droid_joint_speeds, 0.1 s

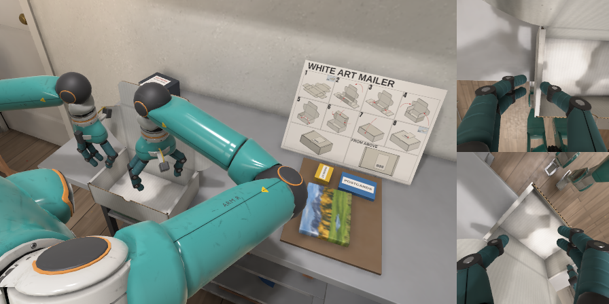R joints 72 42 -56 113 -103 97 122, 397 -69 933, 5 8 -100, -74 67 2, 79, tips 0 -49 146, 12 48 146, -12 48 147. L joints 63 45 -53 111 -110 99 -20, 415 123 895, 6 -2 -100, -3 -100 1, 21, tips 0 20 146, 12 -18 146, -12 -18 147. Torso joints 485. Base. Camera -47 -401 1503, 71 24 -67, 37 -93 5

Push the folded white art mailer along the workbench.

[-0.13, 0.54, 0.21, 0.62, 0.12, -0.09, -0.58, 0.37, 0.000, 0.000, 0.000, 0.000, 0.000, 0.000, 0.000, 0.000, 0.000, -0.07, 0.01, -0.17, -0.03, -0.13, -0.20, -0.01, 0.84, 0.000, 0.000, 0.000, 0.000, 0.000, 0.000, 0.000, 0.000, 0.000, -0.004, 0.000, 0.000, 0.00]
